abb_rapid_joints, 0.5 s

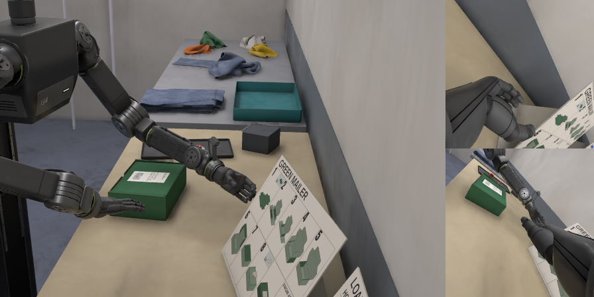R joints 37 83 -70 115 -55 30 105, 379 -258 142, 8 21 -97, 36 90 23, 25, tips 46 87 63, 22 121 81, 4 129 85, -15 121 82, -34 104 71. L joints 23 21 -40 76 58 -5 86, 623 56 138, 42 -90 7, -83 -35 43, 40, tips 13 -13 104, 17 -66 105, 3 -66 105, -10 -66 102, -23 -67 92. Torso joints 820. Base. Camera 875 -1333 787, -20 91 -36, 97 22 2
T_ROB_R: MoveAbsJ [36.8,83.2,-70.1,114.7,-54.5,30.0,105.3], vmax, fine, tool0;
T_ROB_R: g_MoveTo 25.4;
T_ROB_R: Set_thumb [46.5,87.0,62.8];
T_ROB_R: Set_index [22.2,121.2,80.9];
T_ROB_R: Set_middle [3.6,128.8,85.1];
T_ROB_R: Set_ring [-14.8,121.4,82.1];
T_ROB_R: Set_little [-33.6,103.7,71.0];
T_ROB_L: MoveAbsJ [23.2,21.3,-39.6,75.5,57.8,-4.8,86.0], vmax, fine, tool0;
T_ROB_L: g_MoveTo 39.9;
T_ROB_L: Set_thumb [12.6,-13.1,104.1];
T_ROB_L: Set_index [17.3,-65.5,105.4];
T_ROB_L: Set_middle [3.0,-65.6,105.0];
T_ROB_L: Set_ring [-10.3,-65.8,101.8];
T_ROB_L: Set_little [-22.9,-67.2,92.0];
Set_torso [819.7];
Set_base [0.0,0.0,0.0];

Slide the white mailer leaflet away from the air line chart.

T_ROB_R: MoveAbsJ [36.8,83.2,-70.1,114.9,-54.7,29.9,105.6], vmax, fine, tool0;
T_ROB_R: g_MoveTo 26.0;
T_ROB_R: Set_index [22.2,122.4,80.0];
T_ROB_R: Set_middle [3.6,128.8,85.0];
T_ROB_L: MoveAbsJ [27.6,9.9,-36.8,64.9,55.8,-5.3,85.6], vmax, fine, tool0;
T_ROB_L: Set_thumb [12.7,-13.0,104.1];
T_ROB_L: Set_little [-22.8,-68.0,91.9];
Set_base [-0.2,0.0,0.0];
